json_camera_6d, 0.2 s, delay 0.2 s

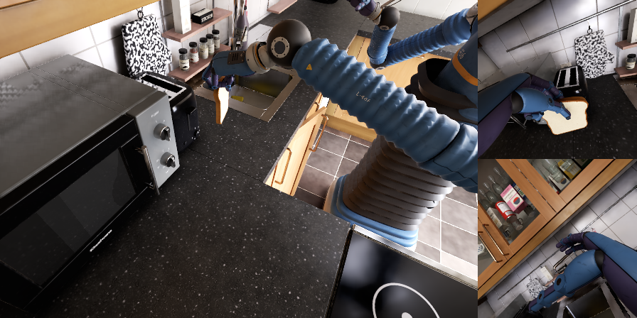R 416 -625 999, -81 28 -52, -47 -84 29, 116, tips 15 -27 139, 23 111 142, 6 111 142, -11 111 137. L -39 -197 697, -20 29 94, 97 18 15, 11, tips 15 -29 144, 23 -55 142, 6 -55 142, -9 -32 66. Camera 645, 6 -68 -73
{"right": {"position": [0.416, -0.625, 0.999], "rotation": [0.356, -0.476, -0.805, -0.469, -0.835, 0.287], "gripper": 0.116, "thumb": [0.015, -0.027, 0.139], "index": [0.023, 0.111, 0.142], "middle": [0.006, 0.111, 0.142], "ring": [-0.011, 0.111, 0.137]}, "left": {"position": [-0.039, -0.197, 0.697], "rotation": [0.127, -0.939, 0.320, 0.971, 0.183, 0.152], "gripper": 0.011, "thumb": [0.015, -0.029, 0.144], "index": [0.023, -0.055, 0.142], "middle": [0.006, -0.055, 0.142], "ring": [-0.009, -0.032, 0.066]}}

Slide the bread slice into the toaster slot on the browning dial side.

{"right": {"position": [0.416, -0.625, 0.999], "rotation": [0.357, -0.476, -0.804, -0.468, -0.836, 0.287], "gripper": 0.116, "thumb": [0.015, -0.027, 0.139], "index": [0.023, 0.111, 0.142], "middle": [0.006, 0.111, 0.142], "ring": [-0.011, 0.111, 0.137]}, "left": {"position": [-0.089, -0.253, 0.698], "rotation": [-0.099, -0.956, 0.276, 0.911, 0.024, 0.412], "gripper": 0.010, "thumb": [0.015, -0.029, 0.144], "index": [0.023, -0.054, 0.142], "middle": [0.006, -0.055, 0.141], "ring": [-0.009, -0.032, 0.066]}}
